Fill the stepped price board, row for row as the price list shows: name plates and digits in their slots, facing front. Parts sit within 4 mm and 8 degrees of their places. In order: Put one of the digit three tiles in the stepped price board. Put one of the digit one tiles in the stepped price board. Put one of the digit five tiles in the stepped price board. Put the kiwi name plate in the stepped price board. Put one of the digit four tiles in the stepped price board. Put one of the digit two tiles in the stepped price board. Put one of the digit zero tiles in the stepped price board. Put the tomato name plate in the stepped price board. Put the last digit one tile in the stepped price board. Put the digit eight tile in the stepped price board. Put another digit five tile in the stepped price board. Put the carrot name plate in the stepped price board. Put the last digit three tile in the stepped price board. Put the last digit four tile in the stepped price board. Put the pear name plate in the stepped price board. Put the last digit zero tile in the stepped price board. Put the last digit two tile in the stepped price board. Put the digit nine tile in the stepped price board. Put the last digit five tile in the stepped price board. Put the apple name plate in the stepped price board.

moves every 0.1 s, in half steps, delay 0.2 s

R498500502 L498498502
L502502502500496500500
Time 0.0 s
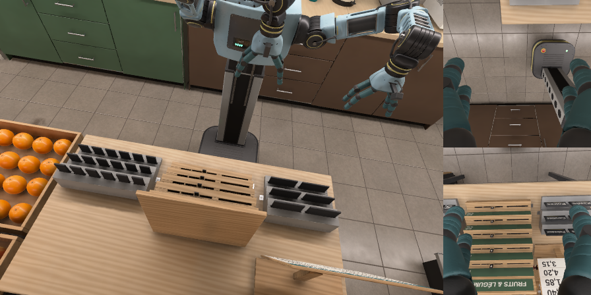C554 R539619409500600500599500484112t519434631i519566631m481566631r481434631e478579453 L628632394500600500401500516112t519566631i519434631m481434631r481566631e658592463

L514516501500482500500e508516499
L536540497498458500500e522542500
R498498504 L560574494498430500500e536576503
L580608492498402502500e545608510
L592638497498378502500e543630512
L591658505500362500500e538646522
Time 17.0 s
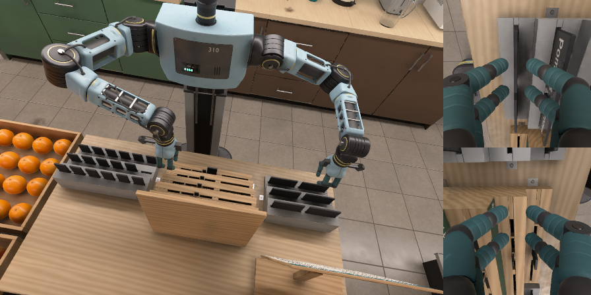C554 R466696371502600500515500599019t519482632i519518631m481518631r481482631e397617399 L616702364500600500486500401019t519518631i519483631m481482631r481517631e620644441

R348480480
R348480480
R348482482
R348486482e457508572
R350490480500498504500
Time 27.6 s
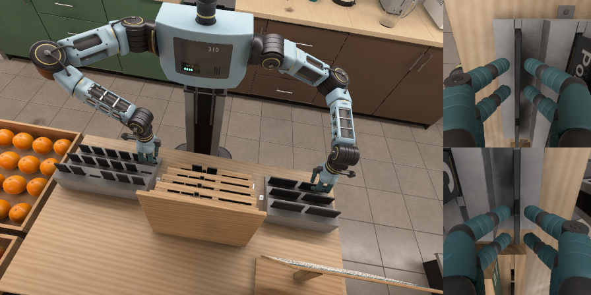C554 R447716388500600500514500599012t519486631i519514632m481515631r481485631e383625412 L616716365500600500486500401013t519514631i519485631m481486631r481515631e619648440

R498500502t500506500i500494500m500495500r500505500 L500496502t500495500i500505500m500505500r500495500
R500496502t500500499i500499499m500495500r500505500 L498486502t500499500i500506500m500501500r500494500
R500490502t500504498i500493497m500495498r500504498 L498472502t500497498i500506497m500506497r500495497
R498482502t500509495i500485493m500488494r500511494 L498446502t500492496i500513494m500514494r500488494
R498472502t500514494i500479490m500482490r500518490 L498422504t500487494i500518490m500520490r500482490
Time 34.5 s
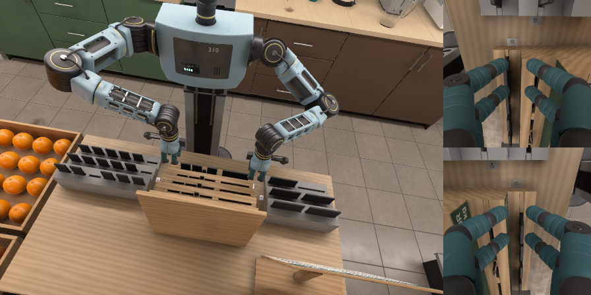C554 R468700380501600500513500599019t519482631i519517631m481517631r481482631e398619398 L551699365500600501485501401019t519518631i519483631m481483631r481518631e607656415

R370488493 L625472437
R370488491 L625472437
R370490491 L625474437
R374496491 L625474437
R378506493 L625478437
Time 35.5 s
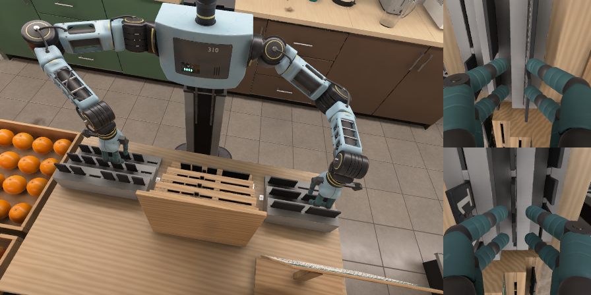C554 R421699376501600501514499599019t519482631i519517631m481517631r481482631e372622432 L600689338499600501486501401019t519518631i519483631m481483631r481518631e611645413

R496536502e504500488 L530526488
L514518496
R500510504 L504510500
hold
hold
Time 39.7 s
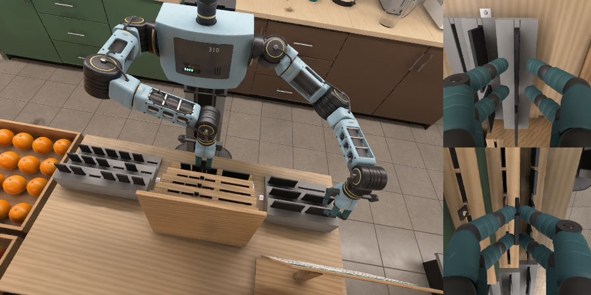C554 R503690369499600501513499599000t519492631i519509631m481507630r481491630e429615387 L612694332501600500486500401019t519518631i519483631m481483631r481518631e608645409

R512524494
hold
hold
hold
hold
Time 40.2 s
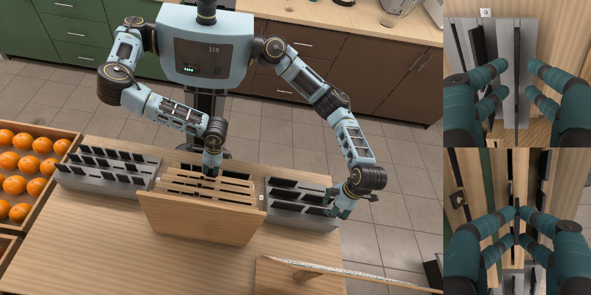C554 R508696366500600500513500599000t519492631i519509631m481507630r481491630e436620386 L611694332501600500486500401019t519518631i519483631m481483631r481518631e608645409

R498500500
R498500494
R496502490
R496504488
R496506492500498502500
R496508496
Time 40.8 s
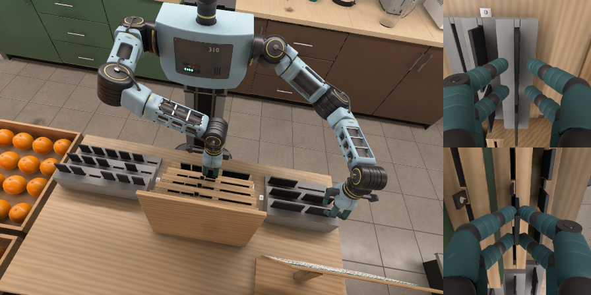C554 R508696365500600500513500599000t519492631i519509631m481507630r481491630e437620386 L611694332500600500486500401019t519518631i519483631m481483631r481518631e608645409

R498510498
R498512500498500500500e508502500
R498514502
R498514502
R498514502
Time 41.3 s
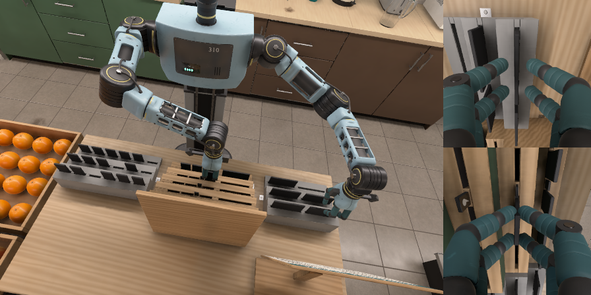C554 R507698363499600500513500599000t519492631i519509631m481507630r481491630e437621386 L611694332500600500486500401019t519518631i519483631m481483631r481518631e608645409

R498512502
R498512502
R498510502
R498508502
hold
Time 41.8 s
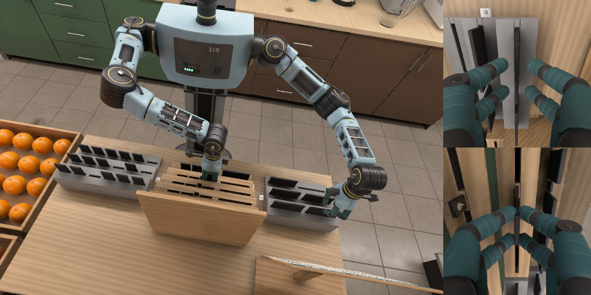C554 R507701363499600499513501599000t519492631i519509631m481507630r481491630e438622386 L611694332501600500486500401019t519518631i519483631m481483631r481518631e608645409

hold
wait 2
R498502502t500506497i500490495m500491496r500509496
R498504502t500499500i500499500m500500499r500501500
R498500504t500498500i500502500m500502500r500498500
R498494504t500496500i500504500m500504500r500496500
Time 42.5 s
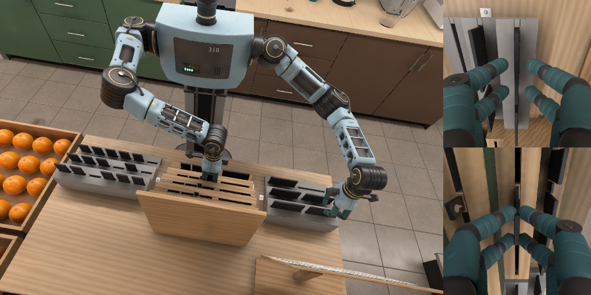C554 R507702363499600499513501599001t519492631i519509631m481507631r481490630e438623386 L611694332500600500486500401019t519518631i519483631m481483631r481518631e608646409

R498482504t500492500i500508500m500508500r500492500
R496470504m500508500r500492500
R484452504r500496500
R466440502i500502500
R430442501m500501500e434458507
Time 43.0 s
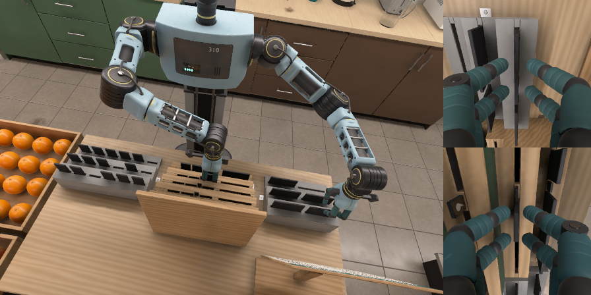C554 R507700364499600499513501599016t519484631i519516631m481515631r481483631e438622386 L611694332500600500486500401019t519518631i519483631m481483631r481518631e608646409

R398452501
R370468501
R356480502
R350488502502500500500e374488541
R350494502e377492551
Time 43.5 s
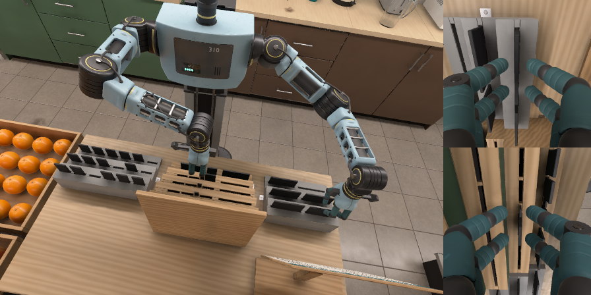C554 R494691364500600499513501599019t519482631i519518631m481518631r481482631e423615388 L611694332500600500486500401019t519518631i519483631m481483631r481518631e608645409

R350496502e385492559
R348496502502502502500
R348498502
R348496502
R346498504
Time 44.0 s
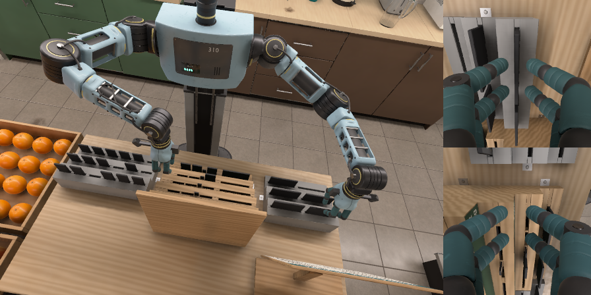C554 R464689364500600499513501599019t519482631i519518631m481518631r481482631e398613399 L611694332500600500486500401019t519518631i519483631m481483631r481518631e608646409

R346498502e419510589
R346498502e431512587
R348498502e441514585
R348498502500502500500e451518581
R348498502e459518576
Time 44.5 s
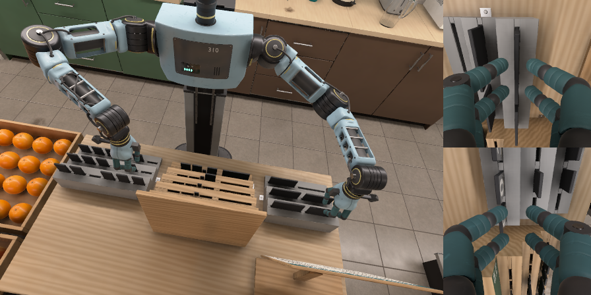C554 R434688364500600500514500599019t519482631i519518631m481518631r481482631e380615416 L611694332500600500486500401019t519518631i519483631m481483631r481518631e608646409

R348502502
R350506502
R360518501
R376530503
R408548503
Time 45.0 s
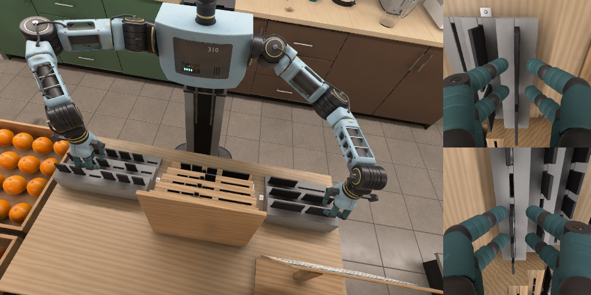C554 R404688364501600499514500599019t519482631i519518631m481518631r481482631e372619433 L611694332500600500486500401019t519518631i519483631m481483631r481518631e608646409

R442558503
R470556502
R488544502
R496528502
R500512502
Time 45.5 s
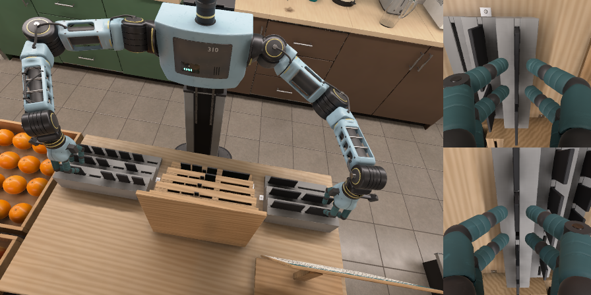C554 R387697364501600500514500599019t519482631i519518631m481518631r481482631e370623437 L611694332501600500486500401019t519518631i519483631m481483631r481518631e608646409

hold
hold
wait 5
R502502502t500505500i500495500m500496500r500504500
R502506502502498500500
Rt500505500i500495500m500496500r500504500
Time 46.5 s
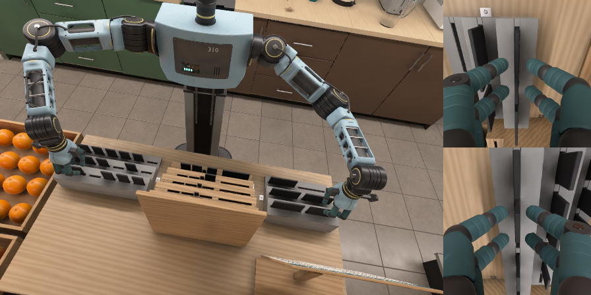C554 R387700364500600500514500599019t519482631i519518631m481518631r481482631e370623436 L611694332501600500486500401019t519518631i519483631m481483631r481518631e608646409

Rt500505500i500494500m500496500r500504500
Rt500505500i500495500m500496500r500504500
R500498504t500505500i500494500m500496500r500504500
R500488504t500501500i500499500m500496500r500504500
R500474504m500496500r500504500
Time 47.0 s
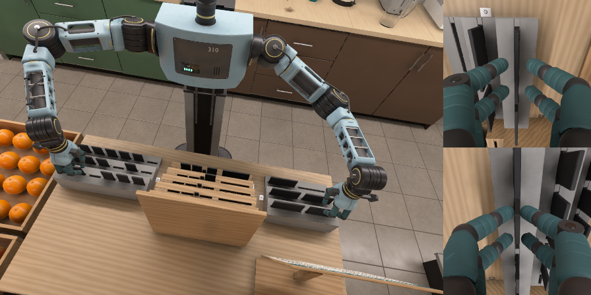C554 R387701364500600501514499599004t519490631i519510631m481512631r481488631e370623435 L611694332501600500486500401019t519518631i519483631m481483631r481518631e608646409

R506454504t500502499i500497499m500499500r500499500
R516440506t500507497i500489496m500493497r500506497
R546440514t500511495i500482492m500486493r500514493e500482506
R578448521t500514493i500479488m500482490r500519490
R608462527i500480489m500483491r500518491
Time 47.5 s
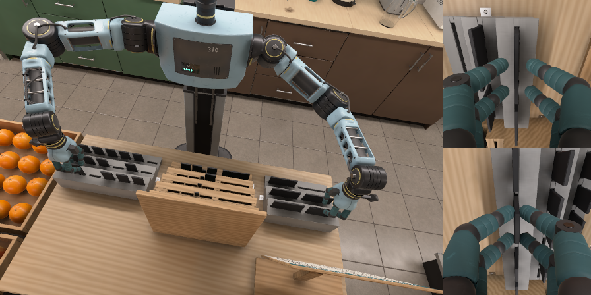C554 R388695364500600500514500599002t519491631i519509632m481509631r481490631e370623437 L611694332501600500486500401019t519518631i519483631m481483631r481518631e608646409

R626476531t500513494
R634486529
R638496529
R642500527e531478430
R644500522500500498500e539472422
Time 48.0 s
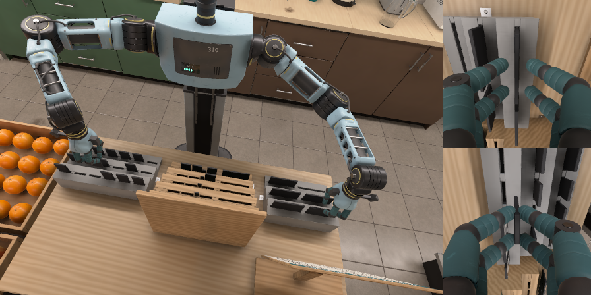C554 R408688368500600500514500599000t519492631i519508631m481508630r481491630e371620434 L611694332501600500486500401019t519518631i519483631m481483631r481518631e608646409

R644502518
R644502516
R644502512
R644500508
R644502504e593488405
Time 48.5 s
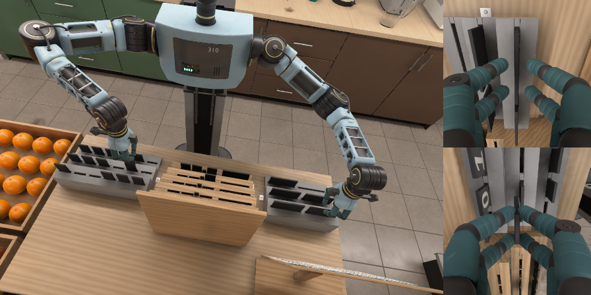C554 R436688372499600500514500599000t519492631i519508631m481508630r481491630e379615419 L611694332501600500486500401019t519518631i519483631m481483631r481518631e608646409

R646502500e605488409
R646502496e615494415
R644504494e619500425
R638510493e617506437
R628518491
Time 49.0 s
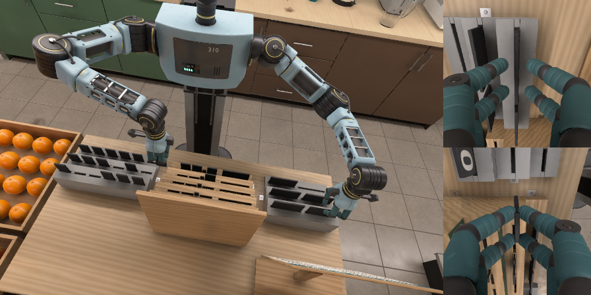C554 R465688371499600500514500599000t519492631i519508631m481508630r481491630e397612400 L611694332501600500486500401019t519518631i519483631m481483631r481518631e608646409

R606526489
R584532491
R554532495
R530530498
R512520500
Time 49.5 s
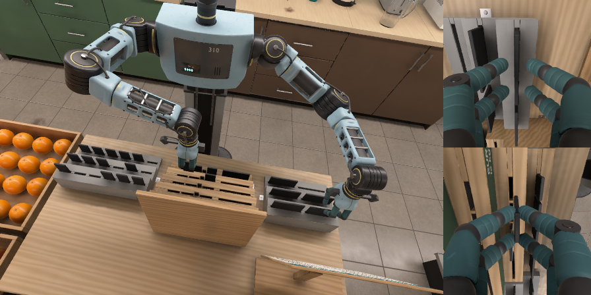C554 R488692369499600501514499599000t519492631i519508631m481508630r481491630e418615389 L612694332501600500486500401019t519518631i519483631m481483631r481518631e608646409

hold
hold
R500500502
hold
hold
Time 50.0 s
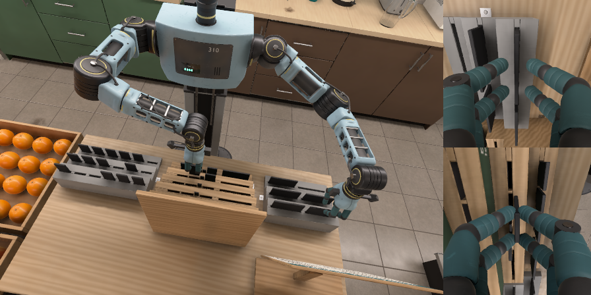C554 R493696368500600500514500599000t519492631i519508631m481508630r481491630e422617388 L611694332501600500486500401019t519518631i519483631m481483631r481518631e608646409

R498500500
R496500494502500500500
R496502490
R496504488504500500500
R498504490
R498506494
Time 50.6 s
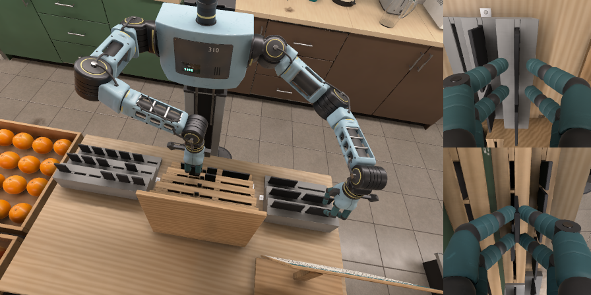C554 R492696367500600501514499599000t519492631i519508631m481508630r481491630e422618388 L611694332501600500486500401019t519518631i519483631m481483631r481518631e608646409

R498508498
R498510500
R498512502
R498512502
R498512502
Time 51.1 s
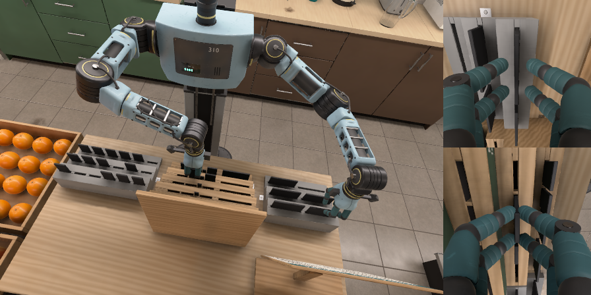C554 R492698366500600503514497599000t519492631i519508631m481508630r481491630e423619388 L611694332500600500486500401019t519518631i519483631m481483631r481518631e608646409

R498512502
R498512502
R498512504
R498510504
hold
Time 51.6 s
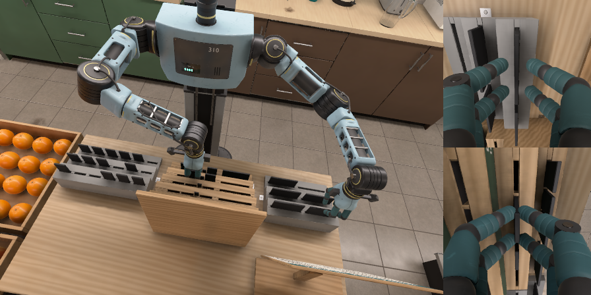C554 R492700365500600503514497599000t519492631i519508631m481508630r481491630e423621388 L611694332501600500486500401019t519518631i519483631m481483631r481518631e608646409

R498502502
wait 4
R496498502
hold
hold
hold
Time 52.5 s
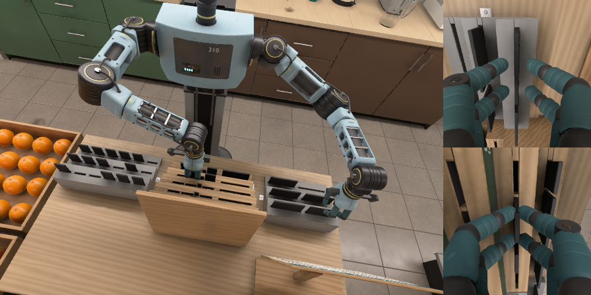C554 R492702366500600502514498599000t519492631i519508631m481508630r481491630e423622387 L611694332500600500486500401019t519518631i519483631m481483631r481518631e608646409

R498502502t500510496i500484492m500486493r500514493 L498500502
R498504502t500504499i500494498m500495498r500505498
R498500504t500499500i500501500m500501500r500499500 L498502502
R498494506t500497500i500503500m500503500r500497500
R498484506t500495500i500505500m500505500r500495500 L498504504
R496472504t500492500i500509499m500508500r500492500e496482502 L498504504
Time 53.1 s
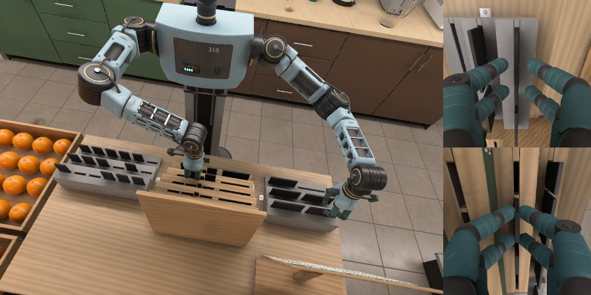C554 R492702365500600502514498599002t519491631i519509632m481509630r481490630e423622388 L611694332500600500486500401019t519518631i519483631m481483631r481518631e608646409

R490456500t500494500i500507500m500506501r500494501e490474504 L496506504
R476442496i500504500e476468508 L496506504
R446438491i500501500e448468517 L496508504
R416444485m500501500e428470525 L498510504
R388456481500500500500e408478535 L498510502
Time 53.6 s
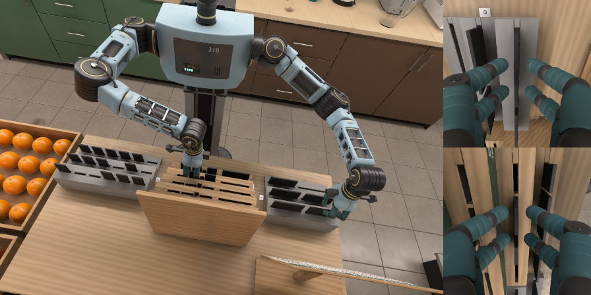C554 R491696366500600502514498599019t519483631i519518631m481517631r481483631e421618388 L611696332500600500486500401019t519518631i519483631m481483631r481518631e608646409

R376466477498500500500e406484541 L498510502
R368474477e406490547 L498508502
R366482475e411498551 L498508504
R366494475498500502500e419500553 L498508504
R368506475 L498506504
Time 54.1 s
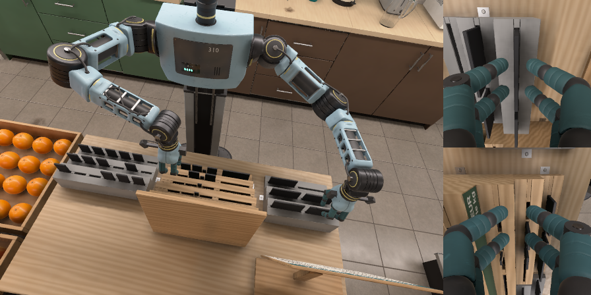C554 R471687362501600501514499599019t519482631i519518631m481517631r481482631e404613395 L611698332500600500486500401019t519518631i519483631m481483631r481518631e608647409

R384526479 L498506502
R404546485 L498504502
R438560491 L498504502
R466564496
R486556500 L500502502
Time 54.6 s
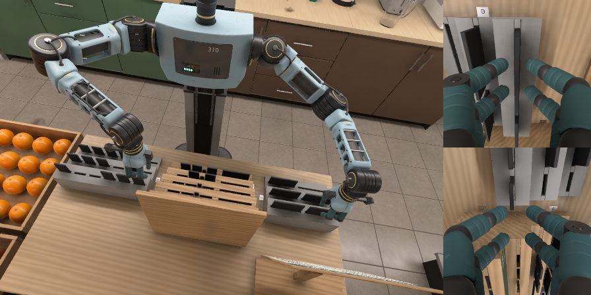C554 R446689357501600500514499599019t519482631i519518631m481517631r481482631e390615406 L611699332500600500486500401019t519518631i519483631m481483631r481518631e607647409

R494542502498502500500 L500502502
R498524502
hold
hold
hold
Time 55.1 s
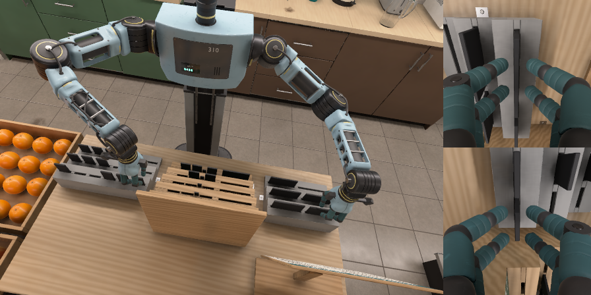C554 R442700356500600500514500599019t519482631i519518631m481517631r481482631e388620406 L611700332500600500486500401019t519518631i519483631m481483631r481518631e607647409

hold
R500502502500498500500t500505500i500494500m500495500r500505500 L498502504500498502500t500496500i500505500m500505500r500495500
R500506502 L498504504
Rt500505500i500494500m500495500r500505500 Lt500496500i500505500m500505500r500495500
Rt500505500i500494500m500495500r500505500 Lt500496500i500505500m500505500r500495500
Rt500505500i500494500m500495500r500505500 Lt500496500i500505500m500505500r500495500
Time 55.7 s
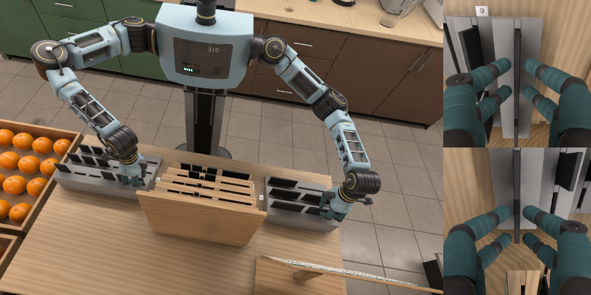C554 R442701356500600500514500599010t519487631i519513631m481514631r481486631e389620406 L611701332500600500486500401012t519514631i519486631m481486631r481514631e607648409

Rt500505500i500494500m500495500r500505500 Lt500496500i500505500m500505500r500495500
R500494502t500500499i500499500m500495500r500506500 L498486502t500496500i500505500m500506500r500495500
R500488502t500504498i500493497m500495498r500505498 L500472502t500499499i500504498m500504498r500496498
R500478502t500509496i500486493m500488494r500512494 L500444502t500494497i500511494m500511494r500489494
R498468504t500513494i500480489m500481489r500518489 L498418502t500490495i500517491m500518490r500482491
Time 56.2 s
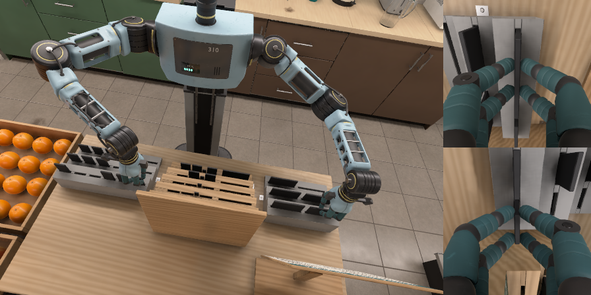C554 R442701356500600500514500599004t519490631i519510632m481510632r481491632e389621406 L611700332500600500487500401003t519510631i519491632m481491632r481510632e607648409

R500456506t500513494i500480489r500519489e498480504 L496392504t500488495i500518491m500519490r500481490
R504448510r500518490e500474504 L488382508500500502500t500489495
R514446518 L466392516i500517491
R526448528 L438414527
R542458538 L406446537500500502500e512486512
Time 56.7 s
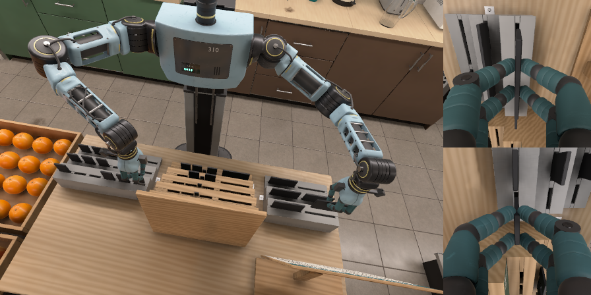C554 R443693357500600500514500599000t519491631i519508631m481508631r481492631e388618407 L610683332499600500487500401001t519509630i519492631m481492631r481509631e609643408

R554468545 L380472547e516486520
R567480549 L367496553e512492516
R573488549 L359512555502502504500
R578496545 L359524556
R580502539 L359530556502500506500
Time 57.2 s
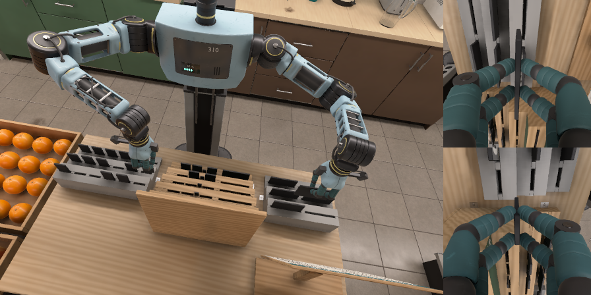C554 R453686364500600500514500599000t519491631i519508631m481508631r481492631e390613406 L591674340499600499487499401000t519509630i519492631m481492631r481509631e612640411

R582508531 L359534556502500506500
R582514525 L359536555
R576518515e564502461 L359536555502500506500
R570522507 L359538556e466530466
R556526501 L365542553e464526464
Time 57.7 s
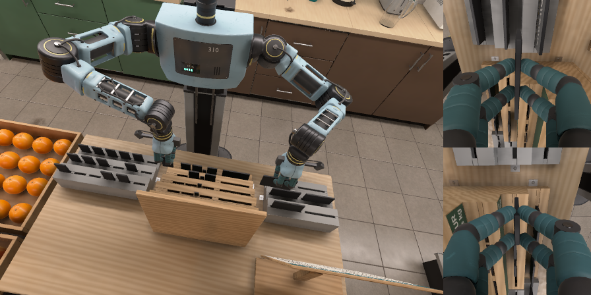C554 R469687370500600500514500599000t519491631i519508631m481508631r481492631e399613398 L563680351497600500486499401000t519509630i519492631m481492631r481508631e610644410

R546528498 L375546549
R532528498 L394550543502500504500
R520528498 L416550533
R510524500 L446546523
R506518500 L470538514
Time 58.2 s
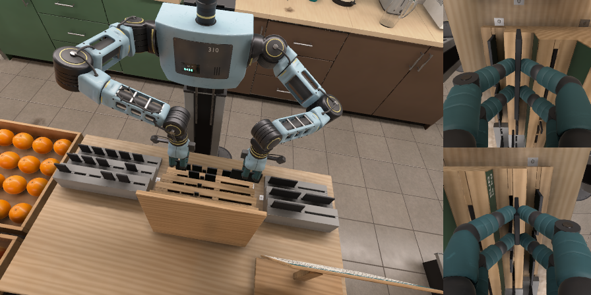C554 R480693370500600500514500599000t519491631i519508631m481508631r481492631e410615392 L539689360496600501486500401000t519509630i519492631m481492631r481508631e602650404

R502510502 L486524508
hold
hold
hold
hold
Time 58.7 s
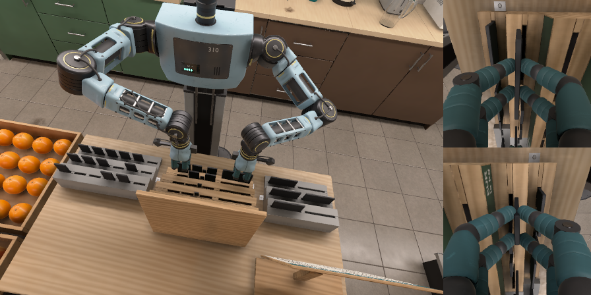C554 R481696370500600500514500599000t519491631i519508631m481508631r481492631e411617391 L534695362495600501486500401000t519509630i519492631m481492631r481508631e599654403

hold
R498500498 L498500498500500502500
R498500492 L498500492
R496502490500502500500 L496504490
R496504488 L496506488500498502500
R496508492 L498508492
R498510496 L498510496
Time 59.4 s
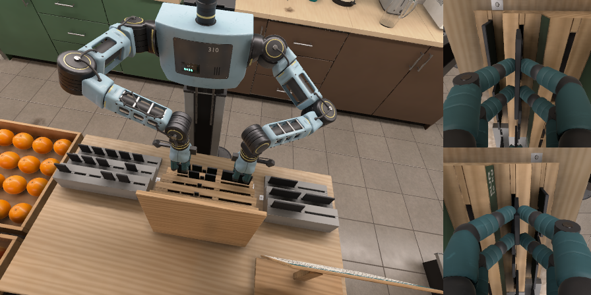C554 R481696368500600500514500599000t519491631i519508631m481508631r481492631e411617391 L533696361494600501486500401000t519509630i519492631m481492631r481508631e599654403

R498512500 L500512500
R498514502500500500500 L500512502
R498514502 L502510502
R500514502 L504508502
R500514502 L502508502500500498500
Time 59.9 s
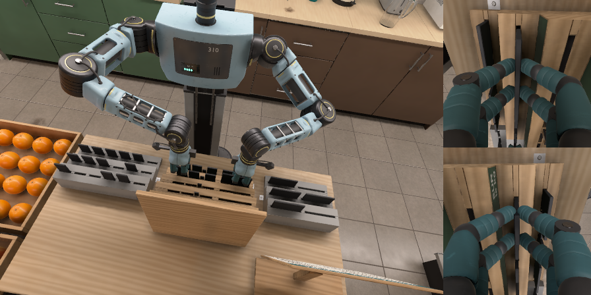C554 R480699367500600501514499599000t519491631i519508631m481508631r481492631e412618391 L533698360493600501487500401000t519509630i519492631m481492631r481508631e599655403

R500514502 L500508502500500496500
R498512502 L496510502498500494500
R498510502 L494510502498500492500
L494512502
L494512502500500494500
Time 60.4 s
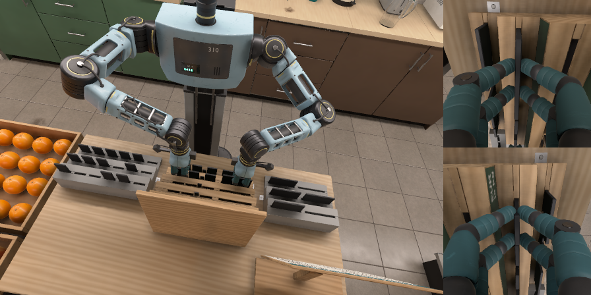C554 R480701367500600501514499599000t519491631i519508631m481508631r481492631e412620391 L534700360495600501487500401000t519509630i519492631m481492631r481508631e598655403

hold
hold
hold
hold
R498502502t500506498i500490496m500491496r500509496 L498502504t500495498i500509496m500510496r500490496
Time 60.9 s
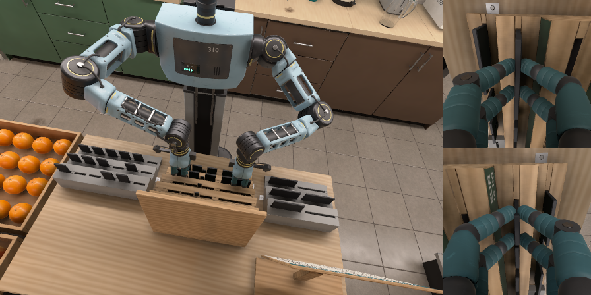C554 R480702367500600501514499599000t519491631i519508631m481508631r481492631e412620391 L533702360498600501487501401000t519509630i519492631m481492631r481508631e597656402

Rt500501500i500501500m500501500r500500501 L498504504t500500501i500499500m500500499r500499500
R500500504t500498500i500502500m500502500r500498500 L500500504t500502500i500498500m500498500r500502500
R500494504t500496500i500504500m500504500r500496500 L500494504t500504500i500496500m500496500r500504500
R500484504t500492499i500508499m500507499r500492499 L500488504t500507500i500492500m500492500r500508500
R498472504t500493500m500507500 L500480504t500507500
R488456502m500505500r500495500 L502466502t500504500m500495500
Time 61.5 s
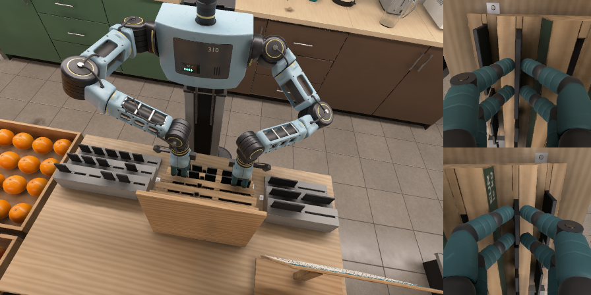C554 R480702367500600501514499599007t519488631i519512632m481512631r481488631e412620391 L533702360498600501487501401007t519512631i519489631m481488631r481512631e597656402

R474442500i500502500 L506456502
R442442495e448468527 L522452498
R410450491e430470539 L542456496
R384464487 L568466491
R368476485 L588476491
